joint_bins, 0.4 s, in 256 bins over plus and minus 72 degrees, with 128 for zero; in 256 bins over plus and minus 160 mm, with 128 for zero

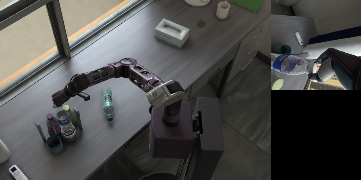R joints 49 54 -44 108 47 -64 -14, 571 -236 318, 41 -35 -84, 68 73 3, 19, tips 13 17 104, 12 58 105, 6 38 52, -8 36 47, -18 35 43. Torso joints 789. Base. Camera 161 690 1747, 2 -58 -81, -100 -3 0

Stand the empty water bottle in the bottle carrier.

126 128 128 128 127 129 128 10 128 128 128 128 128 128 128 128 128 128 128 128 128 128 128 128 128 128 128
